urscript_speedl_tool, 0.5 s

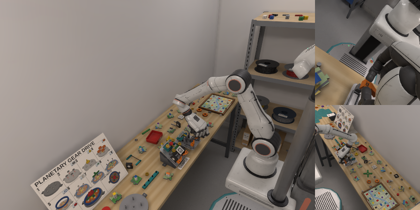R 209 949 1049, -2 100 4, 80 4 -60, 4, tips 25 48 154, 26 83 157, 9 64 89, -14 60 80, -31 59 73. Base. Camera 1004, -4 54 84, 100 8 0

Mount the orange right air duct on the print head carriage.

speedl(in_tool([-0.001, 0.000, 0.018, 0.01, 0.01, 0.00]), a=5)
rq_move(255)
set_thumb([0.000, 0.000, 0.000])
set_index([0.000, 0.000, 0.000])
set_middle([0.000, 0.000, 0.000])
set_ring([0.000, 0.000, 0.000])
set_little([0.000, 0.000, 0.000])
set_base([0.000, 0.000, 0.000])
